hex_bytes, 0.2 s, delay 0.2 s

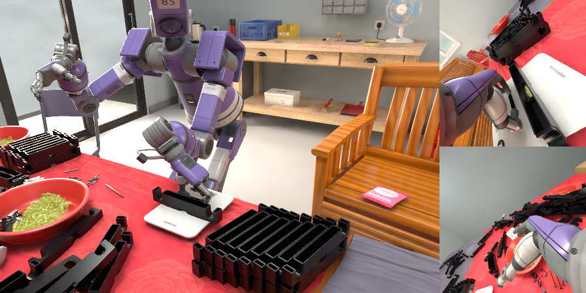R -498 234 1041, 63 38 -68, -75 9 -65, 96, tips 15 -12 123, 21 106 124, 4 106 125, -13 107 122. L -86 533 846, 8 99 11, -84 1 54, 24, tips 17 -20 106, 16 -74 108, 6 -44 64, -10 -42 57. Camera 557, -1 40 92, 100 3 0

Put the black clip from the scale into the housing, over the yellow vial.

8008008008008008000008008008008008008008008008008008008008FD80376D7EF8D8816E85800800800800800800800800800800800800
